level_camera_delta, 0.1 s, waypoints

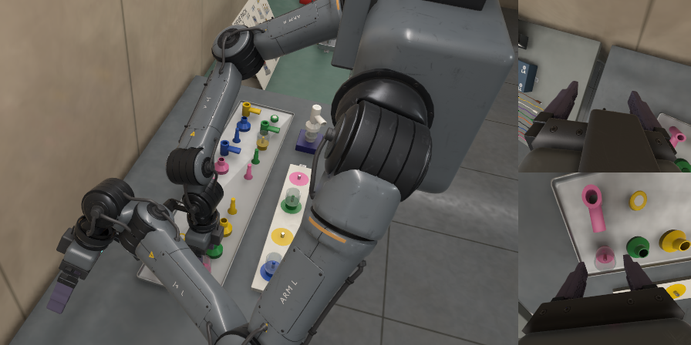R -52 929 680, 0 100 0, 29 0 96, 66. L -286 788 491, -41 88 -25, 8 31 95, 94. Base. Camera 1010, 6 68 73, 100 -9 0

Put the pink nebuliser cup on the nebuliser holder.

R500507500500499500460 L501500501 B500500500
